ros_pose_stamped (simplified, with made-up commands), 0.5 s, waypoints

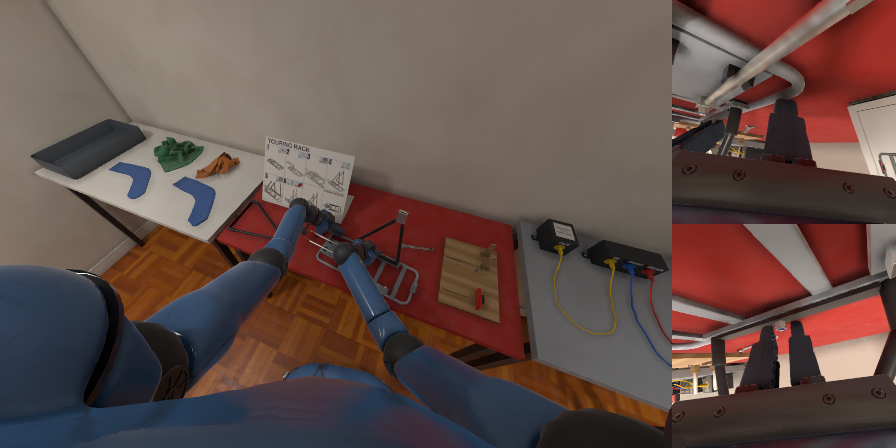R 593 -66 35, 54 -51 -67, 68 73 0, 16. L 669 88 28, 13 -69 -71, 98 18 1, 0. Base. Camera 102 12 805, 61 10 -78, 17 -99 0
right_pose: {position: {x: 0.5934, y: -0.0665, z: 0.0354}, orientation: {x: 0.335, y: 0.850, z: -0.149, w: 0.379}}
right_gripper: {position: 0.0159}
left_pose: {position: {x: 0.6693, y: 0.0883, z: 0.0283}, orientation: {x: 0.592, y: 0.711, z: -0.239, w: 0.294}}
left_gripper: {position: 0.0000}
base: {forward: 0.0000, left: 0.0000, turn_left: 0.000}

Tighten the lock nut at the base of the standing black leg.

right_pose: {position: {x: 0.5949, y: -0.0670, z: 0.0326}, orientation: {x: 0.090, y: 0.911, z: -0.038, w: 0.400}}
left_pose: {position: {x: 0.6683, y: 0.0889, z: 0.0220}, orientation: {x: 0.593, y: 0.713, z: -0.238, w: 0.290}}
left_gripper: {position: 0.0002}
